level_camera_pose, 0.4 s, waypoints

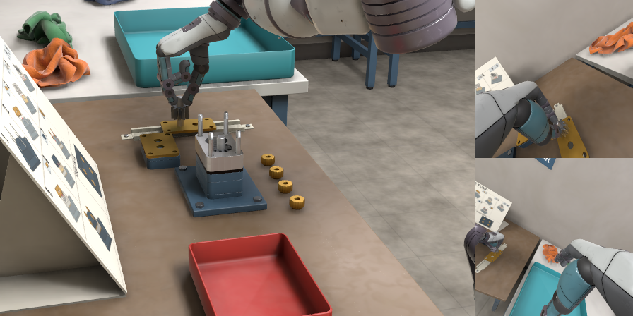R 57 140 1795, 0 100 0, -99 0 -13, 119, tips 21 -14 152, 30 130 154, 6 130 155. L -104 507 1445, -5 100 0, 97 5 25, 0, tips 22 -45 153, 24 -72 155, 9 -56 79. Camera 585, 0 40 92, 100 -1 0
R514535699500600500401500487119t500500500i500500500m500500500 L474627611495600500597505525000t500500500i500500500m500500500

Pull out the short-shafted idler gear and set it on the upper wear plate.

L474629611495600501597505525000t502488496i502512496
